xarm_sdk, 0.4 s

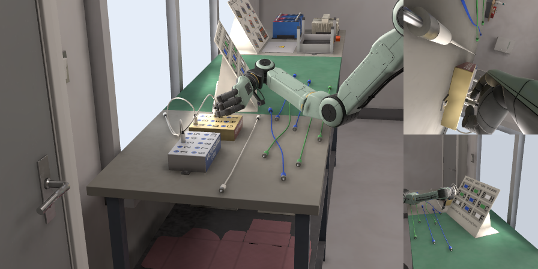R 687 -169 57, 86 36 -37, -36 93 8, 8, tips 22 37 129, 24 76 131, 8 52 89, -13 49 79. Base. Camera 274 1637 673, 23 -91 -35, -97 -23 -4
arm.set_servo_cartesian([687.2, -169.0, 56.6, 168.3, 67.6, -169.8])
arm.set_gripper_position(62)
arm.move_thumb(22.1, 36.8, 128.5)
arm.move_index(23.8, 76.3, 131.0)
arm.move_middle(7.9, 52.3, 88.5)
arm.move_ring(-13.4, 48.5, 79.0)
base.move(0.0, 0.0, 0.0)

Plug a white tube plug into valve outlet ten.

arm.set_servo_cartesian([662.6, -182.1, 87.1, 169.0, 66.7, -171.0])
arm.set_gripper_position(61)
arm.move_thumb(21.6, 36.5, 128.5)
arm.move_index(23.7, 76.1, 131.0)
arm.move_middle(7.9, 52.4, 89.2)
arm.move_ring(-13.4, 48.6, 79.4)
